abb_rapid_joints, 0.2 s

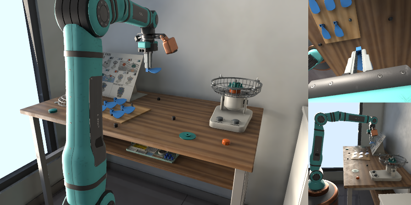R joints 9 2 93 0 85 106, 675 -91 244, 0 0 -100, 91 -42 0, 13. Base. Camera -497 -293 441, 94 14 -32, 14 -99 0
MoveAbsJ [8.5,2.3,92.7,0.2,85.1,106.4], vmax, fine, tool0;
g_MoveTo 13.3;
Set_base [0.0,0.0,0.0];

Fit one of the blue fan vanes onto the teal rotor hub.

MoveAbsJ [16.6,3.3,90.7,0.1,86.1,97.3], vmax, fine, tool0;
g_MoveTo 0.5;
Set_base [0.1,0.1,0.0];
